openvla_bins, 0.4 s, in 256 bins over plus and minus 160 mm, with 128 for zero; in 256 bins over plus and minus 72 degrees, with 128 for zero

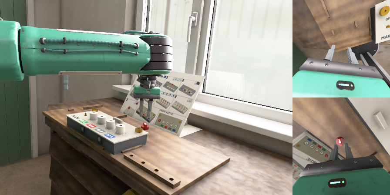R -6 72 980, -8 97 21, -99 -5 -15, 23. L -393 -56 1097, -8 97 21, 24 22 -94, 40. Base. Camera 1145, 8 -97 -21

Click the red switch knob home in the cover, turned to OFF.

131 140 133 129 122 127 53 128 128 128 128 128 128 94 128 128 128
